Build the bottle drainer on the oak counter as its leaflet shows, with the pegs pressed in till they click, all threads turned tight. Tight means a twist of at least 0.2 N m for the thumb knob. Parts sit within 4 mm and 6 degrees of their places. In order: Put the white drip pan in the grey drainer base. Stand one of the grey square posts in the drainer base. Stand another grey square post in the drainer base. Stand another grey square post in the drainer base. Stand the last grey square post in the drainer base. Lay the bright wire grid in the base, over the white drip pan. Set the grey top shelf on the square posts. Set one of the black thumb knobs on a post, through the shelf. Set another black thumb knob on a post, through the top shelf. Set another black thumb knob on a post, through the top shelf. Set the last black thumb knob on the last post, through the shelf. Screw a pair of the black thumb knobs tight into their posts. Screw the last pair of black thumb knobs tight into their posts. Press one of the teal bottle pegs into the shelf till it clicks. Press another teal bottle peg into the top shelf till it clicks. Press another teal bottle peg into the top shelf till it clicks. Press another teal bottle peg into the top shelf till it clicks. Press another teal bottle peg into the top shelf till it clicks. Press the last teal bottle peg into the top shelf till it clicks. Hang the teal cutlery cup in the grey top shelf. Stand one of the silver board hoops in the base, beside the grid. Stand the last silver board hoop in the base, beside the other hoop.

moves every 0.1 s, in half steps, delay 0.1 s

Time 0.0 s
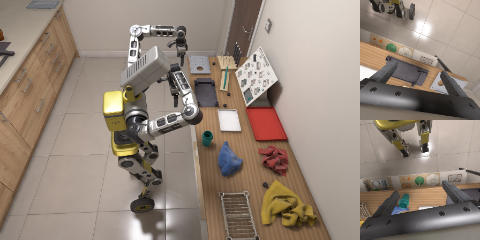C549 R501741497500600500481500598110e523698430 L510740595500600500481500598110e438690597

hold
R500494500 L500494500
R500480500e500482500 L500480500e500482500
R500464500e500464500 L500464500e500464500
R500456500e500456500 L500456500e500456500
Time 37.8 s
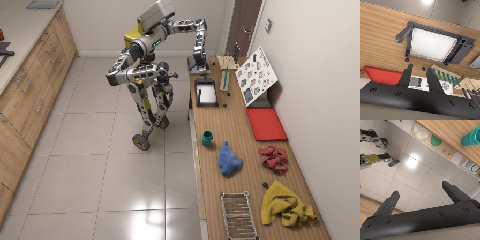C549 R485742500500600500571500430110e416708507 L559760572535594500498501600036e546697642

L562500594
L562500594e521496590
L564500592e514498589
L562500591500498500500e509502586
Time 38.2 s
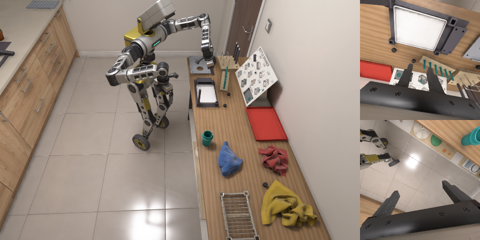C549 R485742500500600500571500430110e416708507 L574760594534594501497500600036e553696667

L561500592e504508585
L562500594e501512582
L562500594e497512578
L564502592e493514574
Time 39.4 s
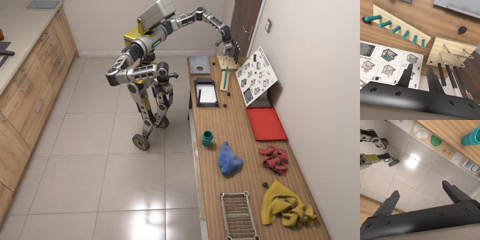C549 R485742500500600500571500430110e416708507 L613761652534594502495500600036e549705707

L562502591e495512514
L561502589e499512507
L558500584501498499500e501508499
L545500569e503502494
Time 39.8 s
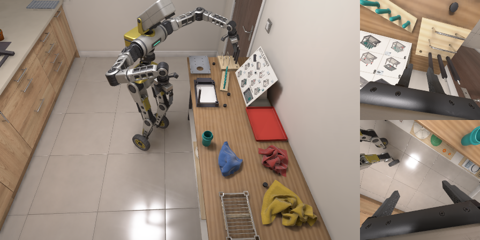C549 R485743500500600500571500430110e416708507 L626761671534594502494500600036e548707710

L532500548e504504493
R500500500 L516500524
L506500508
hold
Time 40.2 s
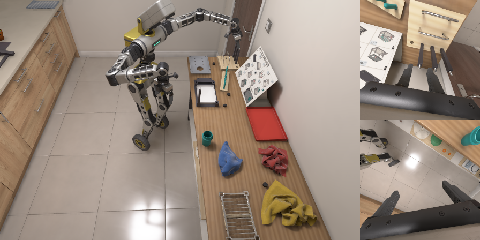C549 R485743500500600500571500430110e416709507 L634761683534594502493500600036e548708709

hold
hold
hold
L507526498
L516550498
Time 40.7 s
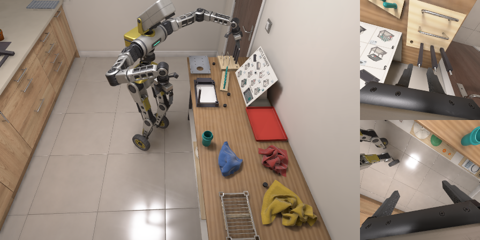C549 R485743500500600500571500430110e416709507 L634761683534594503493500600036e549709708

L520558500
L520550502
L516542501
L513534501
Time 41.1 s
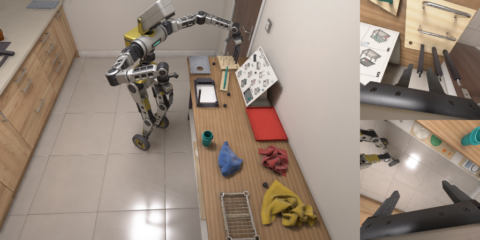C549 R485743500500600500571500430110e416709507 L638772683534594503493500600036e551713705

L508518500
L503506500
hold
L500500500500500500464
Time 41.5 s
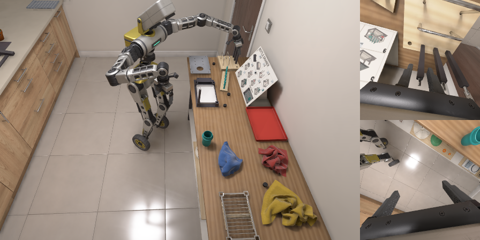C549 R485743500500600500571500430110e416709507 L639776683534594503493500600036e552715702

hold
hold
hold
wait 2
L500478500
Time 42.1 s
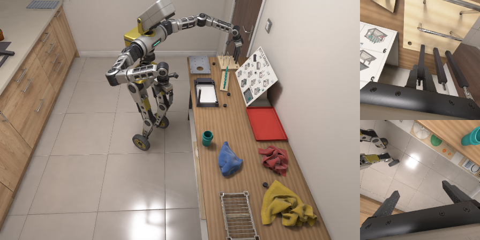C549 R485743500500600500571500430110e416709507 L639776683534594503493500600013e552715702

L499456499
L498440490500504500500
L498438476500508500500e500470492
L496442443500516500500
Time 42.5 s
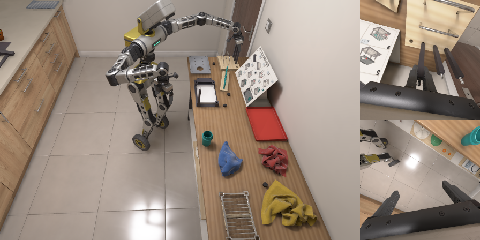C549 R485743500500600500571500430110e416708507 L639767681534594502495500600013e552711702

L493452415500526500500
L487466398500532500500
L485478394500534500500
L483488391500534500500
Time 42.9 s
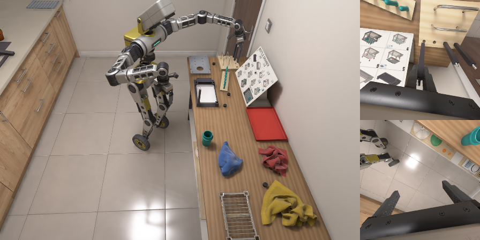C549 R485743500500600500571500430110e416708507 L637758663534594495515500599013e553707696

L478494390499534501500e508490457
L474498392500534500500
L473498393500536500500
L468504394500536500500
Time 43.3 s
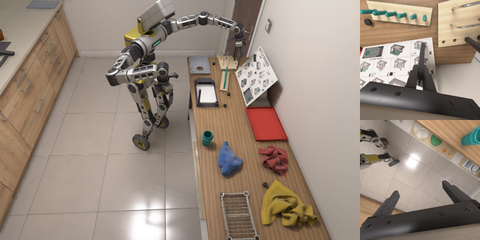C549 R485743500500600500571500430110e416708507 L633757643532594488536500593013e555706689

L467504396497536500500
L461506396499536499500e505498455
L460508397500536500500
L457506398500534500500
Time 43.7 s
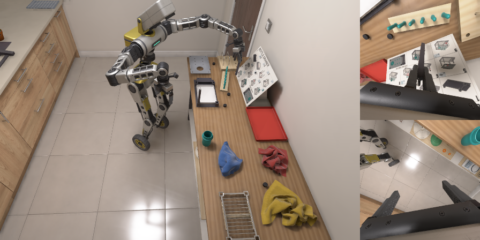C549 R485742500500600500571500430110e416708507 L625758617527594479563500578013e556707676

L454510400500534500500
L450510402500536500500
L447508405499536501500e495502442
L445508405500536500500
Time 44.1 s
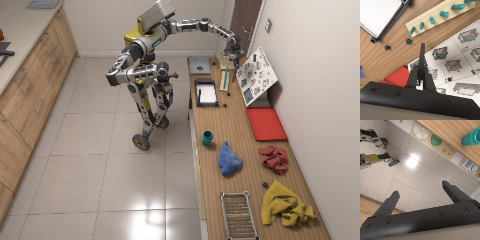C549 R485743500500600500571500430110e416708507 L614760596520594473581500559013e556708664

L443508406499534499500
L439510408500534500500
L438508412500534500500
L433510413500534500500
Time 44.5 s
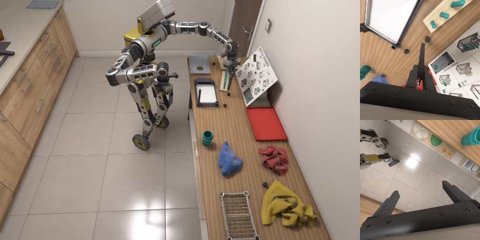C549 R485743500500600500571500430110e416708507 L603762578513594469592500539013e554710654

L433510416499534499500
L435508421500532500500e468506436
L438506429500530500500
L451504444500522500500
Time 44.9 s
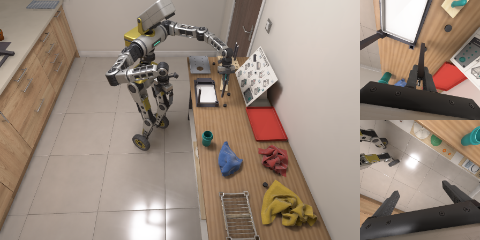C549 R485743500500600500571500430110e416709507 L588764558504594466599500512013e547713637

L465504464500514500500
L484502482500508500500
hold
hold
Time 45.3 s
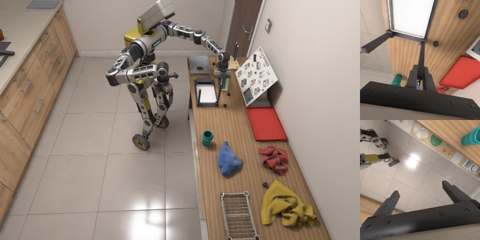C549 R485743500500600500571500430110e416709507 L581765551501594466600500502013e543714631

hold
L500502503
L500506503
L500510503
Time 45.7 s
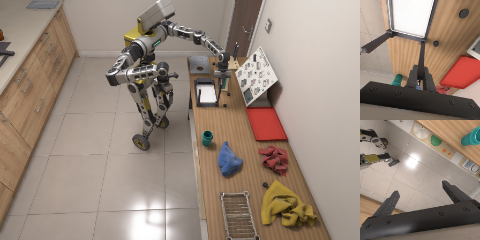C549 R485743500500600500571500430110e416709507 L581765551501594466600500502013e544714632

L499510501
L497510500
L499510501
L499510501
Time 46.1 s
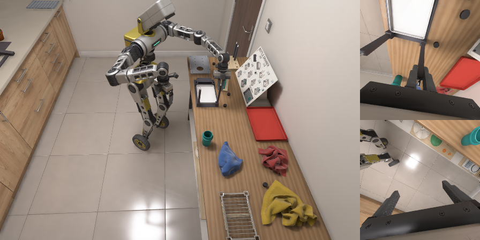C549 R485743500500600500571500430110e416709507 L581767552501594466600500502013e544715633

L500510500
L500512500
L500512500
L499510501
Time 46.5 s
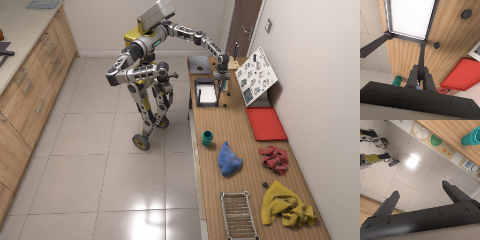C549 R485743500500600500571500430110e416709507 L581770552501594466600500502013e545717633

L500510503
L500510503
L500510500
L500510500
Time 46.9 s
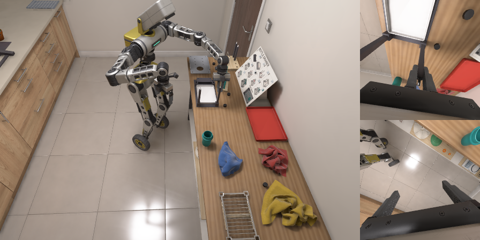C549 R485743500500600500571500430110e416709507 L581772552501594465600500502013e545718633

L499510501
L499510501
L499512501
L500512500
